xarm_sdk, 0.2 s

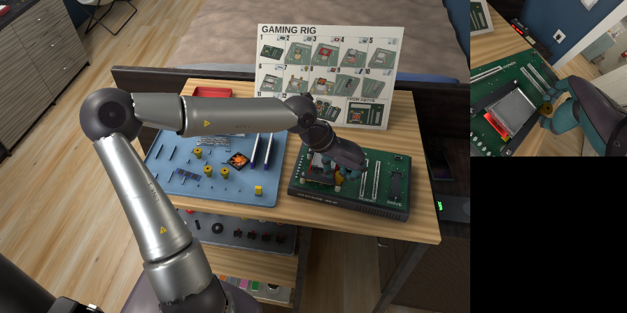R 466 -204 108, 0 0 -100, 30 -96 0, 30, tips 15 24 124, 24 69 125, 7 69 125, -10 40 62, -21 39 58. Base. Camera -109 -193 774, 62 28 -73, 33 -94 -8
arm.set_servo_cartesian([466.5, -203.6, 107.9, 180.0, 0.1, 17.2])
arm.set_gripper_position(262)
arm.move_thumb(14.6, 24.2, 123.9)
arm.move_index(23.7, 68.5, 125.1)
arm.move_middle(6.8, 69.1, 125.4)
arm.move_ring(-9.9, 40.4, 62.4)
arm.move_little(-21.3, 38.7, 58.3)
base.move(0.0, 0.0, 0.0)

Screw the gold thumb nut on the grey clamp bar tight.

arm.set_servo_cartesian([464.8, -203.5, 107.5, 180.3, -0.1, 38.9])
arm.set_gripper_position(260)
arm.move_thumb(14.6, 23.7, 123.9)
arm.move_index(23.6, 68.3, 125.0)
arm.move_middle(6.6, 69.1, 125.3)
arm.move_ring(-9.9, 40.4, 64.4)
arm.move_little(-21.0, 38.8, 58.7)
base.move(-0.1, 0.0, 0.0)
